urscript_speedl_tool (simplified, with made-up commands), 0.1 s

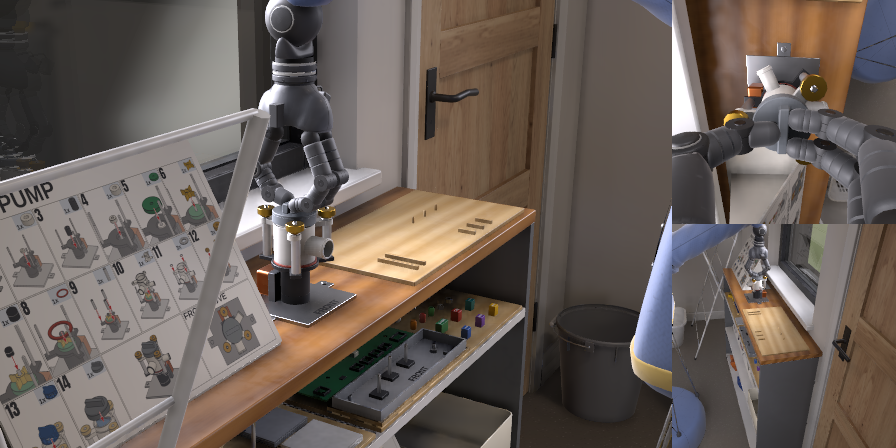R -57 421 1341, -1 100 -4, 84 -2 -55, 5, tips 0 -15 158, 15 12 160, -15 13 160. Camera 1427, 0 32 95, 100 0 0

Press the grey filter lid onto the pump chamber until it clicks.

speedl(in_tool([0.000, 0.000, 0.000, 0.00, 0.00, 0.00]), a=5)
rq_move(255)
set_thumb([0.000, 0.000, 0.000])
set_index([0.000, 0.000, 0.000])
set_middle([0.000, 0.000, 0.000])
